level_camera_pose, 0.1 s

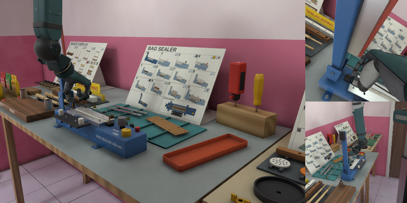R -273 254 924, -18 97 16, 77 4 64, 2, tips 18 34 106, 19 57 108, 6 44 65. Base. Camera 1138, 0 26 96, 100 1 0
R432564481482597516577504564002t500500500i500500500m500500500 B500500500

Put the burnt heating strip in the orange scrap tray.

R434565481482597517579504561000t500502499i500497498m500500501
